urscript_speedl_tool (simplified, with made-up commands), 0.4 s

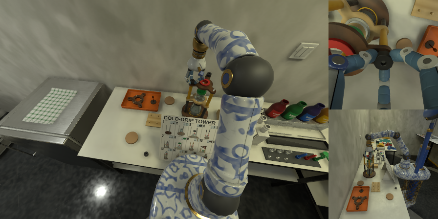R 158 457 543, 0 100 0, -89 0 46, 20, tips 0 -18 146, 16 10 145, -15 11 146. Base. Head 8 53. Camera 774, 0 80 60, 100 0 0

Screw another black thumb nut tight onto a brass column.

speedl(in_tool([0.000, -0.001, 0.002, -0.01, 0.01, 2.09]), a=5)
rq_move(215)
set_thumb([0.000, 0.000, 0.000])
set_index([0.000, 0.000, 0.000])
set_middle([0.000, 0.000, 0.000])
set_base([0.000, 0.000, 0.000])
set_head([0.00, 0.00])
